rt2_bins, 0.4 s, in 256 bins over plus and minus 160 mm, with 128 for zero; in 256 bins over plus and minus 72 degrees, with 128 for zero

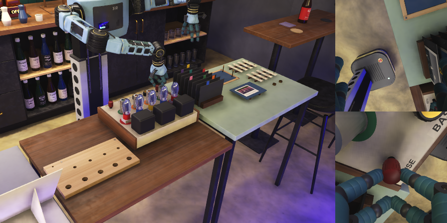R 445 91 114, -9 20 -98, -92 -39 0, 15, tips 19 -15 129, 19 16 131, -19 5 126, -19 -5 126. L 372 400 304, 0 0 -100, 93 -37 0, 112, tips 19 66 131, 19 -66 131, -19 -66 131, -19 66 131. Base. Camera 1570 -1032 952, -57 62 -54, 70 71 7

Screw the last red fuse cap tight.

0 139 127 128 128 128 47 255 128 129 128 128 127 127 128 127 127 128 129 128 128 128 128 128 128 128 0 128 128 128 128 128 128 128 128 128 128 128 128 128 128 128
